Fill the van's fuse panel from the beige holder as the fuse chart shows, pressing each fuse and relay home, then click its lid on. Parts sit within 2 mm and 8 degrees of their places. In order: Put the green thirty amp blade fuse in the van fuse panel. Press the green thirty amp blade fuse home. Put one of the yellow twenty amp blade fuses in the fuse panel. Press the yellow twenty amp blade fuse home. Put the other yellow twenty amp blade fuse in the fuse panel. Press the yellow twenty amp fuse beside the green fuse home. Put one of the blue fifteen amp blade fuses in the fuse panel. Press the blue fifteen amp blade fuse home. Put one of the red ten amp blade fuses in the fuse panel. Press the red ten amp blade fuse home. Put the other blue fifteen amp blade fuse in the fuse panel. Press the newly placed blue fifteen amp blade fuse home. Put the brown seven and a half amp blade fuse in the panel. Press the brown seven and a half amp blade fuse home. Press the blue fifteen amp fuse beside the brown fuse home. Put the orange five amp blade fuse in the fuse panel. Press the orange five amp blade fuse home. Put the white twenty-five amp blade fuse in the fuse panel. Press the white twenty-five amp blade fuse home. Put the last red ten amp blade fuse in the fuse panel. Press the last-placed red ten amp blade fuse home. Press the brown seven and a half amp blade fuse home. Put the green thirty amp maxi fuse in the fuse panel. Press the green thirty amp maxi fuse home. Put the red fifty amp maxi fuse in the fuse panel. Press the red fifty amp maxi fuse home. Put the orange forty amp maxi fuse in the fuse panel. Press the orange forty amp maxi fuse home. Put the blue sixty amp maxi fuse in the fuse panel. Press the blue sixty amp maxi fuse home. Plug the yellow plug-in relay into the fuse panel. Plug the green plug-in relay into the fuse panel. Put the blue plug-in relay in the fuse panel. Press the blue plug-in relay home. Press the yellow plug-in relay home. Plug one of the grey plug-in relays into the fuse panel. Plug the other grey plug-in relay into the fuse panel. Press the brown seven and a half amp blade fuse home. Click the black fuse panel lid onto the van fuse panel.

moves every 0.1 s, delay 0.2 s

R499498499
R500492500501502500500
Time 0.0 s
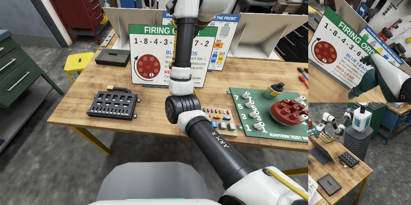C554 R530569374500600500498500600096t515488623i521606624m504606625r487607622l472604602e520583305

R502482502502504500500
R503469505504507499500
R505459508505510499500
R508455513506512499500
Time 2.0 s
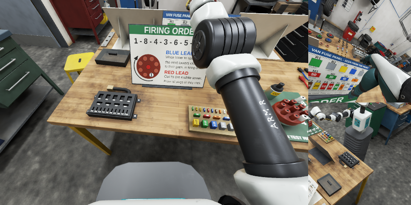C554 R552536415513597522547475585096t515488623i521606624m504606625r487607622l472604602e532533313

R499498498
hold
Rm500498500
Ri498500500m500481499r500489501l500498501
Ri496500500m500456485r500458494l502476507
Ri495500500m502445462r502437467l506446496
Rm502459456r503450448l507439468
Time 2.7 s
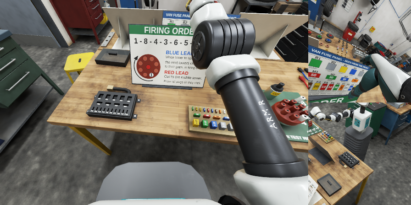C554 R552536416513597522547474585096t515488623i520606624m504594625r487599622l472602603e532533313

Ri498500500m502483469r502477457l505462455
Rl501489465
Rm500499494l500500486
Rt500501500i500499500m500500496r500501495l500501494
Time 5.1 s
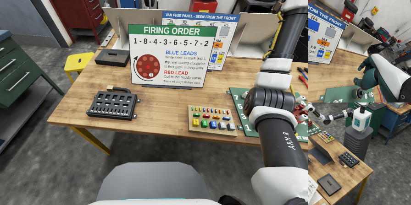C554 R626566373503600505555494583015t515526625i516567625m506544574r490540566l479539560e586575298

R542525474498501501500
R538523476498501501500
R532521479
R526517483
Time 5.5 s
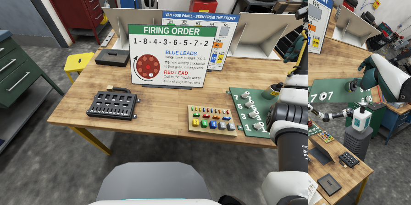C554 R643577363501600501557499582015t515526625i516567625m506544574r490540566l479539560e599578285

R519513487
R513509490500501500500
R507504494
R503501497
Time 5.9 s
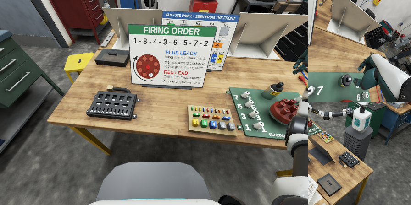C554 R653584357500600500557500582015t515526625i516567625m506544574r490540566l479539560e604578279

hold
R498498499
hold
B499501501
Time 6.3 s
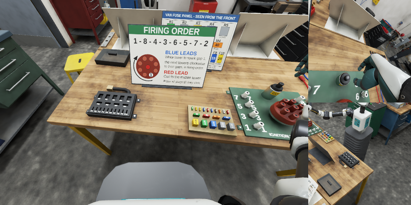C554 R655586356500600500558500582015t515526625i516567625m506544574r490540566l479539560e605578277

B495504505
B487509512
B477516521
B468522530
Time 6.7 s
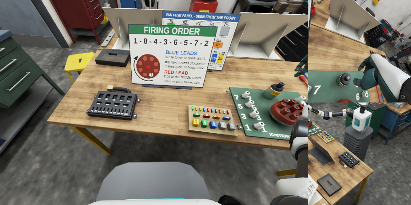C554 R655586356500600500557500582015t515526625i516567625m506544574r490540566l479539560e605578276

B460527538
B454531544
B449535548
B444537553
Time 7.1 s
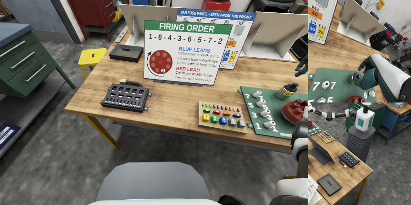C554 R655585355500600500557500582015t515526625i516567625m506544574r490540566l479539560e603578275

B441539556
B440539556
B441539554
B443537553
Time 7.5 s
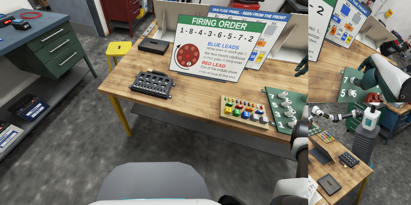C554 R655586356500600500557500582015t515526625i516567625m506544574r490540566l479539560e603578275

B448535550
B453531545
B459528539
B467523531
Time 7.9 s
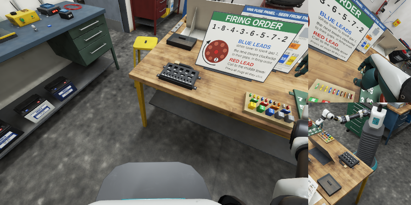C554 R656586356500600500558500582015t515526625i516567625m506544574r490540566l479539560e604578277

B476517523
B485510514
hold
hold
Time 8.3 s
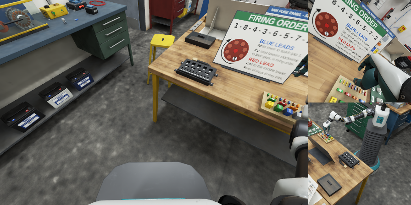C554 R656585356500600501558499582015t515526625i516567625m506544574r490540566l479539560e606578278

hold
hold
hold
hold
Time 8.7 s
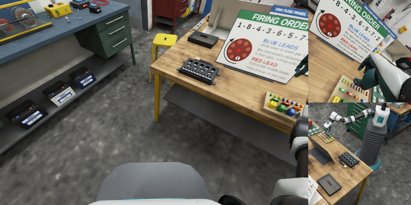C554 R655586356500600500558500582015t515526625i516567625m506544574r490540566l479539560e605578277

hold
hold
hold
hold
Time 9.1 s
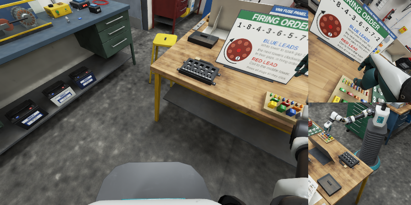C554 R655586356500600500557500582015t515526625i516567625m506544574r490540566l479539560e606578277

R499499498
R500508496
R502519495
R504529493500501500500
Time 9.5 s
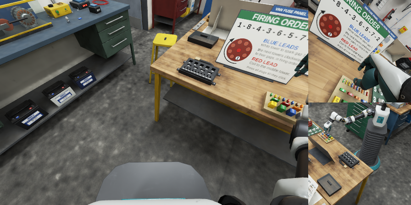C554 R655586356500600500557500582015t515526625i516567625m506544574r490540566l479539560e606579276

R505533492
R504531492500502500500
R503527494
R501519496
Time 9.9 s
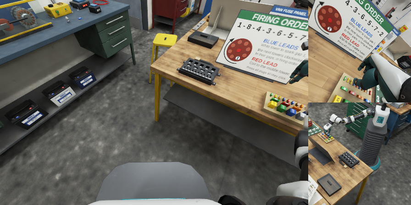C554 R657599354500600500558500581015t515526625i516567625m506544574r490540566l479539560e609583268

R500513497
R499506498
hold
hold
